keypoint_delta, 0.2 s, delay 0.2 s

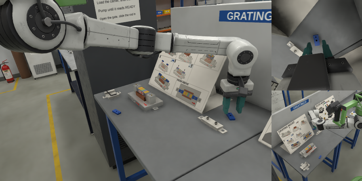R 325 406 623, 1 100 10, 100 0 -8, 38. Base. Camera 447, -5 42 91, 99 11 0

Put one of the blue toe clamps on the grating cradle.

R500523500499500502499501500 B500500500
